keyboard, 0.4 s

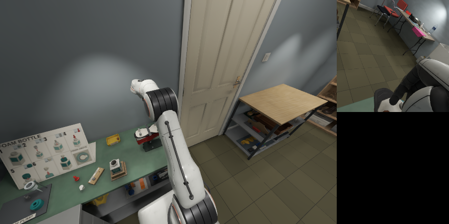R -46 615 634, 6 100 -2, 90 -7 -44, 21, tips 21 37 177, 21 97 178, 9 61 105, -14 57 94, -31 55 84. Base. Camera 835, 0 65 76, 100 0 0

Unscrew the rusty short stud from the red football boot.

> a2 e42 x6 thumb 0 5 -1 index 0 -2 -1
